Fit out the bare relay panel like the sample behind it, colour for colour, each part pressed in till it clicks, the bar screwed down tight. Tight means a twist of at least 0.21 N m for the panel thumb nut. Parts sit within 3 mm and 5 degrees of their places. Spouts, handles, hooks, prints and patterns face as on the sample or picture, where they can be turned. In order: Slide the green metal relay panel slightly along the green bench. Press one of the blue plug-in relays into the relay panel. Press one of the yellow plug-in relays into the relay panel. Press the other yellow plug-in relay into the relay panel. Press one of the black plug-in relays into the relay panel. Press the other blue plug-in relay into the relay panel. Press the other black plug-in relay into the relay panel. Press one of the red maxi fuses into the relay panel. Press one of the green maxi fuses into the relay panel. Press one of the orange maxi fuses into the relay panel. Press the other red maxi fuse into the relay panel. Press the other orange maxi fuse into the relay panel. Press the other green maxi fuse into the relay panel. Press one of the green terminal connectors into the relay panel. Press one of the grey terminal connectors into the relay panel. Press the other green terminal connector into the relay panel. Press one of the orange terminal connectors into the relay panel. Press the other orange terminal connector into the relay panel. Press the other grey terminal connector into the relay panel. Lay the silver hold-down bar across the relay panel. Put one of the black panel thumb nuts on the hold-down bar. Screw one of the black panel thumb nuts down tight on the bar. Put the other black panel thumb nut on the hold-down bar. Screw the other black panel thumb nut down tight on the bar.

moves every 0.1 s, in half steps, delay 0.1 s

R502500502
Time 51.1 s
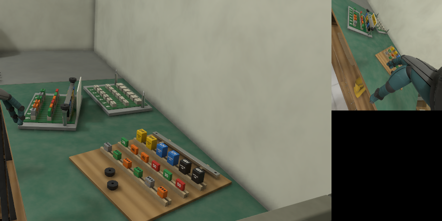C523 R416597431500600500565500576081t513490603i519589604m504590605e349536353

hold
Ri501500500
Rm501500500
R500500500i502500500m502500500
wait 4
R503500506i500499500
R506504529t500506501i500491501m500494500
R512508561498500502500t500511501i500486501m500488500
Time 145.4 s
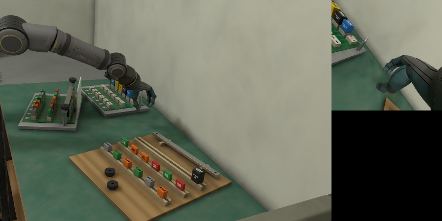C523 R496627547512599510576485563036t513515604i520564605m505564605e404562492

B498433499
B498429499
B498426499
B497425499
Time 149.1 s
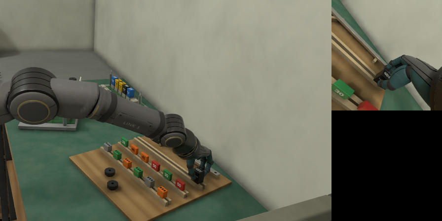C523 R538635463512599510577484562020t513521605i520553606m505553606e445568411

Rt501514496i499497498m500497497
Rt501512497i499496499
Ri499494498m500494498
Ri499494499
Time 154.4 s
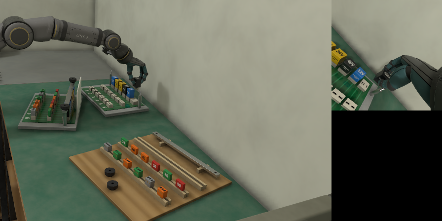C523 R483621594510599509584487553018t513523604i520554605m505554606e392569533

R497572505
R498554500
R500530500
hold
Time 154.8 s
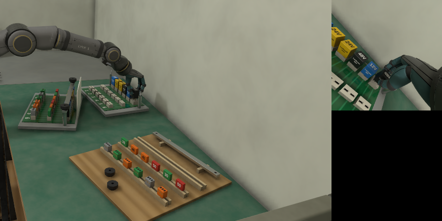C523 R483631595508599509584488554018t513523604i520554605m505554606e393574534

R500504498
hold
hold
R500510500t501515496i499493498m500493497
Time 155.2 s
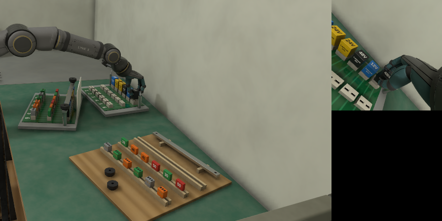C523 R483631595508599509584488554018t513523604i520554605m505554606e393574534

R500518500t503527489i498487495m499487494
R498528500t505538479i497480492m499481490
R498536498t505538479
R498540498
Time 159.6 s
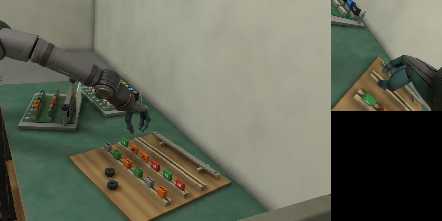C523 R493630507508599506576490564022t513522604i520557605m505557605e397562478

B495442500
B495439500
B495442500
B496449500
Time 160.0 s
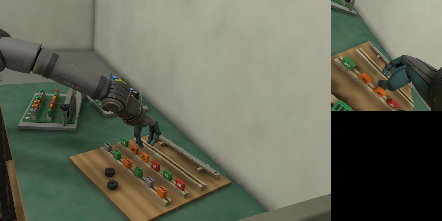C523 R502630484508599506577490564022t513522604i520557605m505557605e406562456

B496462500
B498477500
hold
hold
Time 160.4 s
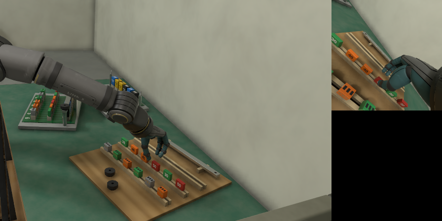C523 R506630474508599507577490564022t513522604i520557605m505557605e410562446

hold
hold
hold
hold
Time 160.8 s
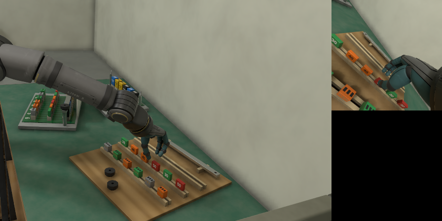C523 R506630474508599506577490564022t513522604i520557605m505557605e410562446

hold
R509514492
R516526487
R516538487
R509536492
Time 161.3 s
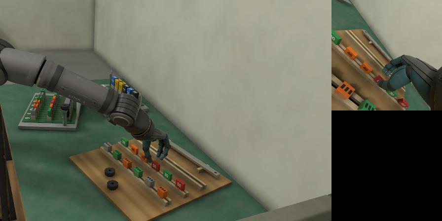C523 R508634473508599506577490564022t513522604i520557605m505557605e412566446

R502524498
R500512500
hold
Rt500502500i500497500m500498500
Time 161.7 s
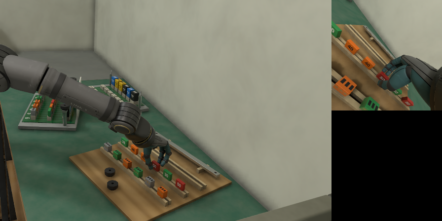C523 R508637472508599506577490564022t513522604i520557605m505557605e412568446

Rt500504500i500494500m500496500
Rm500496500
Rt500504500i500494500m500495500
Ri500494500m500495500
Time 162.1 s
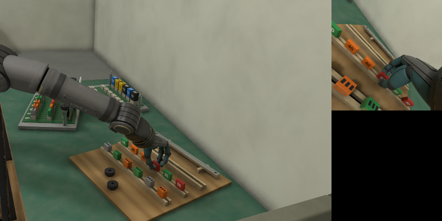C523 R508637473508599506577490564013t513526604i520551606m505553605e412568446

Rt499503500i500494500m500495500
Rt499503500i500494499m500495500
Rt500504500m500495500
Rt500499500i500499499m500495500
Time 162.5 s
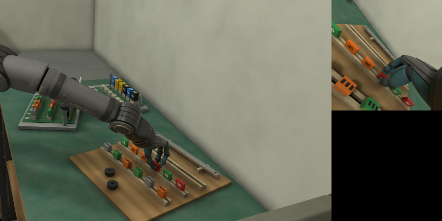C523 R508637473508599506577490564006t513528605i520546606m505547605e412568446

Rt500503499i499498499m500499499
Rt501507498i499496499m500499498
Rt501512496i499494498m500498497
Rt501512496m500496498
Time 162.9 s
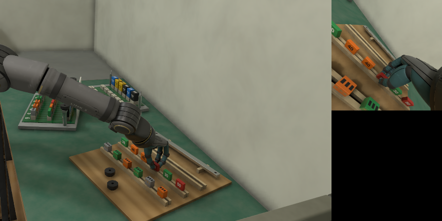C523 R508637473508599506577490564005t513528604i520546606m505547605e412568446

Rt501511497i498494498
hold
Rt501510497
hold
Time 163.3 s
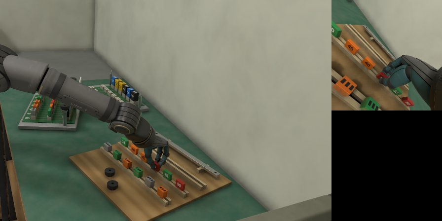C523 R508637473508599506577490564005t513529604i520546606m506547605e412568446

hold
R498468502
R496440511
R486424541
R472434575500502500500
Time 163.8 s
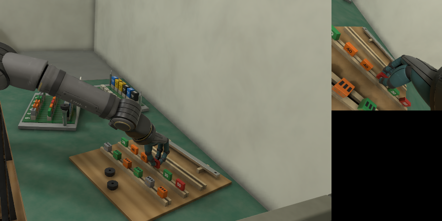C523 R508631473508599506577490563005t513529604i520546606m506547605e411564447

R462458607
R456480622500504500500
R454496629
R454502629500504500500
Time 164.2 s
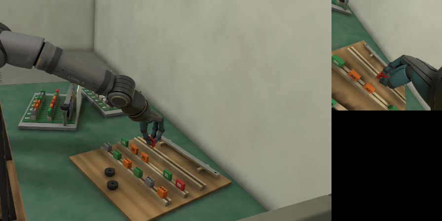C523 R501625491508599506578490562005t513529604i520546606m506547605e407554455

R452502629500504500500
R454502629500506500500
R452502631
R454502631500504500500
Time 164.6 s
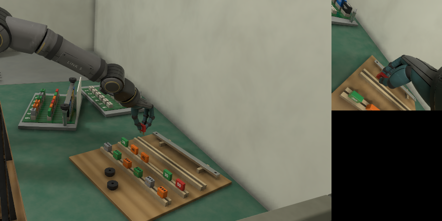C523 R493625513508599506579490560005t513529604i520546606m506547605e404549467

R454502629500504500500
R454502629500506500500
R452502629500506500500
R454502631
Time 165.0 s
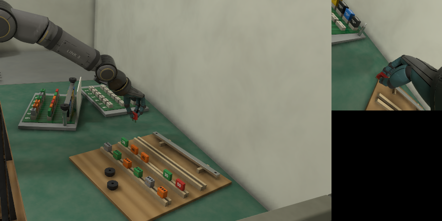C523 R485626535508600505581490558005t513529604i520546606m506547605e399548483

R454502631502504500500
R454502629500504500500
R452502629500506500500
R452502629
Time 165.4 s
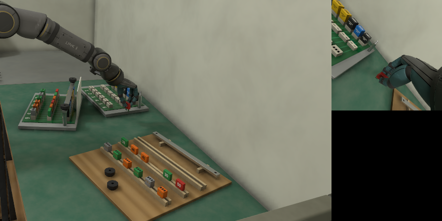C523 R477626557508600506583490556005t513529604i520546606m506547605e393553498

R452504629500504498500
R453506627
R458512612502502500500
R467518592502502500500
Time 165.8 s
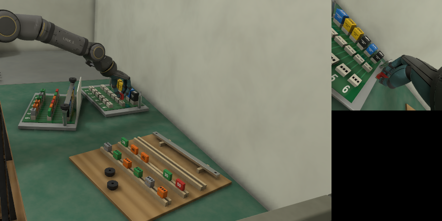C523 R469627580509600505584490554005t513529604i520546606m506547605e388563511

R480516557
hold
hold
R500498498
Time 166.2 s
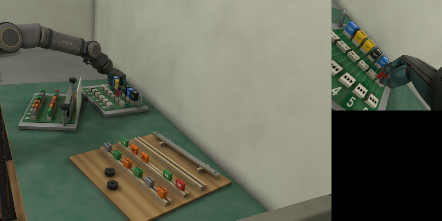C523 R465630589509599505584490553005t513529604i520546606m506547605e388569515

hold
hold
B500501500
B500508500
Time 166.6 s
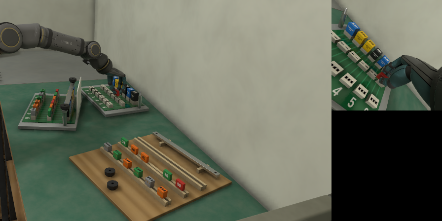C523 R465630589509599506584490553005t513529604i520546606m506547605e388569515

B500522500
B500538500
B500552500
B500559500
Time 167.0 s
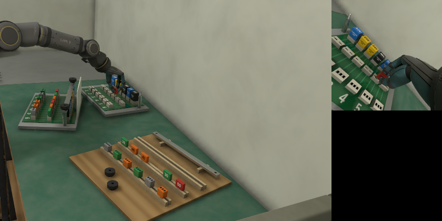C523 R461629598509599506584490553005t513529604i520546606m506547605e382569527

B500561500
B500558500
B500550500
B500538500
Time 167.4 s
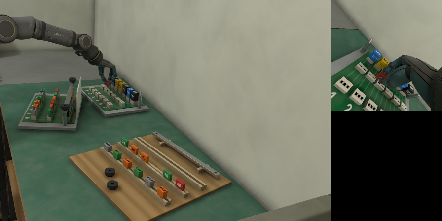C523 R450630620509599505584490553005t513529604i520546606m506547605e371569547

B500521500
hold
hold
hold
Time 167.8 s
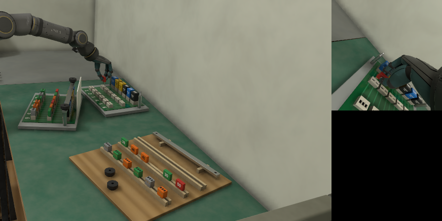C523 R446630627509599506584490553005t513529604i520546606m506547605e369569552

hold
Rt500510497i499494498
hold
hold
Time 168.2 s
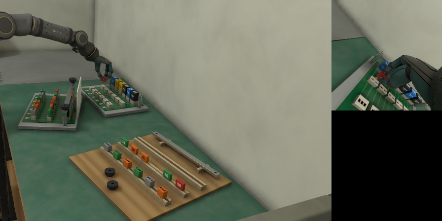C523 R446630627509599506584490553005t512529604i520546606m506547605e369569552

R498506502501504504500
R495514505499506506500
R495520505499506506500
R498520502
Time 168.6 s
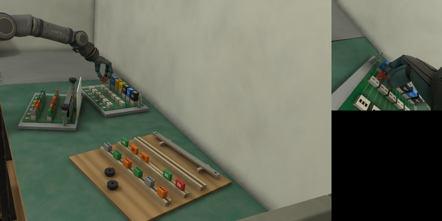C523 R446631627507600505585492551005t512529604i520545606m506547605e369572553

R500512500
R502508498
hold
hold
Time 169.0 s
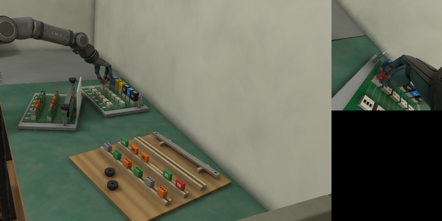C523 R446633628506600505586492550005t512529604i520546606m506547605e369573553

R502510498t502518493i498491496m499492496
R500516498t504528486i496485493m499487493
R500524498t505530484i496484492m499486492
R500532498t505530484m498486492
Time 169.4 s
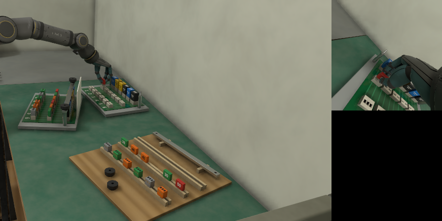C523 R446633627506600505586492550003t512530604i523544605m507546604e369573553

R500538500i494486493
R502534498i495484493m500487494
R501532496i497482491
Rm499485492
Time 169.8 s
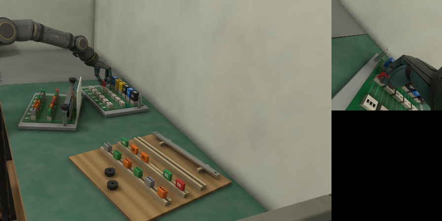C523 R446636628507600506586491551003t511531603i517546606m507546605e370574553

R500526500
R500526500498500502500
hold
hold
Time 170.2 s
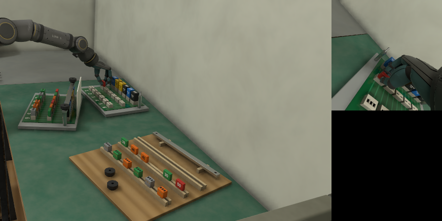C523 R446636628507600506586491550002t511531603i519545605m505546605e370574554

R500516498
R500506498
R500500498
R500496498t504523490i498486494m500489494
Rt501508497i499495498m500496498
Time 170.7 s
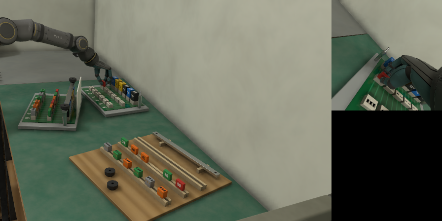C523 R446636628506600505586492550003t511531603i519546606m505546605e370574553

Rt500499500i499500500m499500500
Ri497501500m499501500
R500492498t500499500i499502500m499502500
R501466494t500498499i499502499m500502499
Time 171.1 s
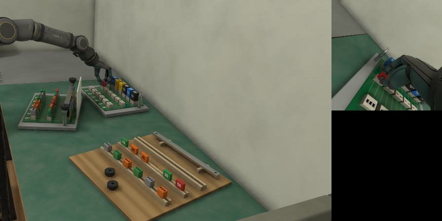C523 R446636628506600505586492550007t511529604i520548606m504548606e370573553

R504438487t500495500i500507499m500506499
R512416459500498500500t501492501i500511499m501508500
R521418429t501495501i500508500
R531438396500496500500i500504500
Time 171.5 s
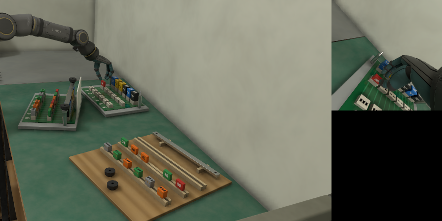C523 R447626624506600505586492551020t512523604i520556605m505555605e369564550

R535464377
R538486368498496500500i501499500
R538496367498496502500
R538498367498494502500
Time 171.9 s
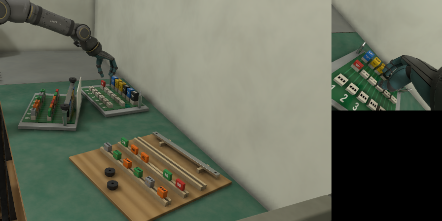C523 R452620604506600505585492553023t512522604i520557605m505557605e370551538

R539500366
R539500366498494500500
R539500366498494500500
R539500366498494500500
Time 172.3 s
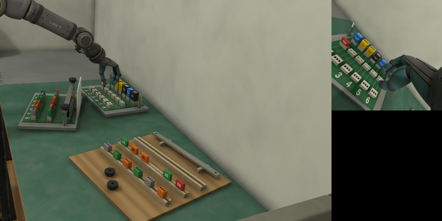C523 R459620582505600505583493555023t512522604i520557605m505557605e375545523

R539498366498494502500
R538500367
R538500367500494500500
R538500367500494500500
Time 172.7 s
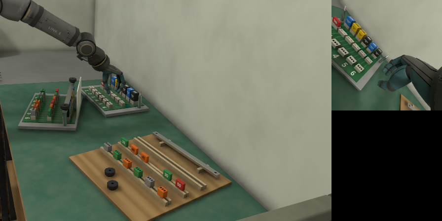C523 R466620559505600504581494558023t512522604i520557605m505557605e378543509

R539500366500494500500
R539500366498494500500
R539500366
R540502368498496500500
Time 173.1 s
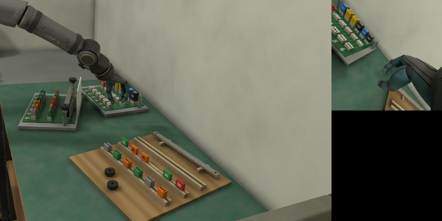C523 R472620536505600504579494561023t512522604i520557605m505557605e381546497

R538504368500496502500
R536518371
R534534379500496500500
R527556407
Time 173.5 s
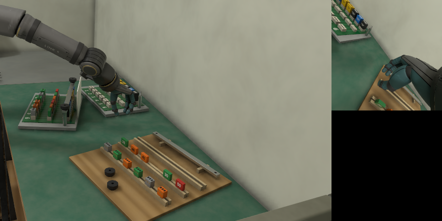C523 R479621514504600504578495563023t512522604i520557605m505557605e385552487

R519566439
R509552472498498500500
R504528489
hold
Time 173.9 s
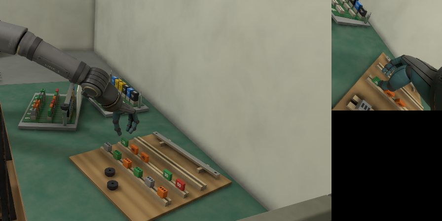C523 R482631503504600503577495564023t512522604i520557605m505557605e389559483

hold
hold
R502514502
R504526499500502500500
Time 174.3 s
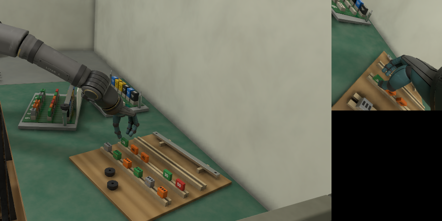C523 R482632503504600503576495564023t512522604i520557605m505557605e389559483

R504534499
R504528499
R502518500
hold
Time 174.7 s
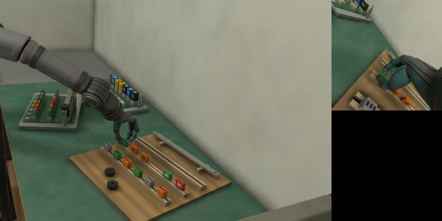C523 R483637503504600503577495564023t512522604i520557605m505557605e390562482

R500502500
Rt500502500i500498500m500497500
Rt500504500i500496500m500495500
Ri500496500m500495500
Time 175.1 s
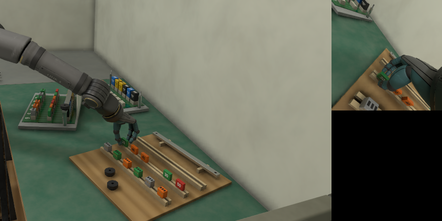C523 R483637503504600503577495564019t512523604i520555605m505555605e390562482

Rt500504500i500496500m500495500
Rt500503500i500495500m500495500
Rt500503500m500495500
Rt500503500i500495500m500495500
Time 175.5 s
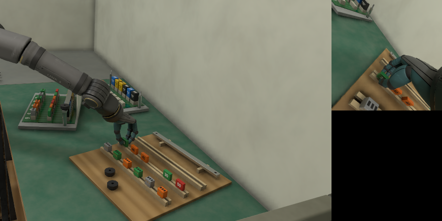C523 R483637503504600503577495564009t512527604i520550605m505549606e390562482

Rt500504500i500495500m500495500
Rt500499500i499495500m500499499
Rt500502499i499499499m500498498
Rt501507498i499498499m500497498
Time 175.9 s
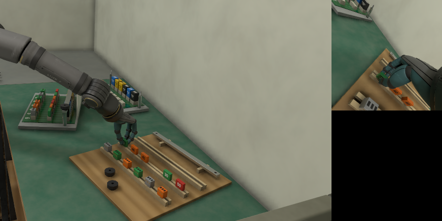C523 R483637503504600503577495564007t512527605i520546606m505547605e390562482

Rt502512496i499497498m500495498
hold
Rt501510497i499495498m499494498
hold
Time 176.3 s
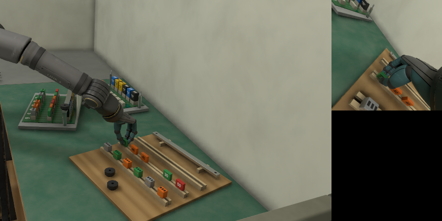C523 R483637503504600503577495564005t513530604i520547605m506547605e390562482

hold
R499468504
R496436511
R489410539
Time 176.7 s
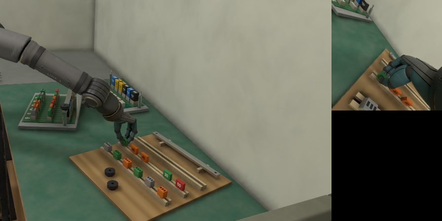C523 R483633504504600503577495564005t513529604i520547605m505546605e389560483

R481410569500502500500
R473432601
R468456622500504500500
R466476633
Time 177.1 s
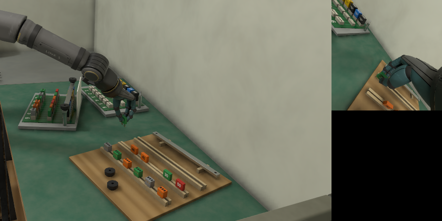C523 R479621518504600503578495563005t513529604i520547605m505546605e384550490

R465484637500504500500
R463490635502504500500
R463490635502506500500
R463490635
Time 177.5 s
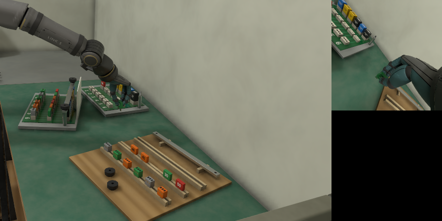C523 R472618541504600503579495561005t513529604i520547605m505546605e381545501

R465490637500504500500
R465490637500504500500
R465490637500506500500
R463490635500506500500
